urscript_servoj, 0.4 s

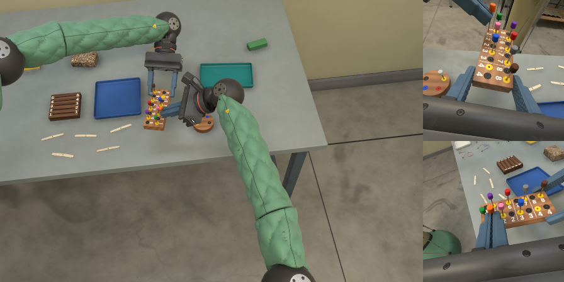R joints 76 6 -77 68 -51 72 -74, 785 302 166, -50 70 -50, 81 59 1, 1. L joints 98 39 -124 57 -25 110 -132, 845 391 128, -69 -51 -50, -59 80 0, 60. Torso joints 639. Camera 407 -262 1074, 37 37 -85, 68 -73 -2
servoj([1.3329, 0.1046, -1.3503, 1.1948, -0.8953, 1.2483, -1.2843]) # right
rq_move(252) # right
servoj([1.7073, 0.6837, -2.1632, 0.9980, -0.4279, 1.9279, -2.2965]) # left
rq_move(117) # left
set_torso([0.639])

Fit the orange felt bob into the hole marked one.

servoj([1.3325, 0.1064, -1.3493, 1.1969, -0.8938, 1.2517, -1.2848]) # right
rq_move(248) # right
servoj([1.7068, 0.6843, -2.1627, 0.9974, -0.4264, 1.9300, -2.2955]) # left
rq_move(140) # left
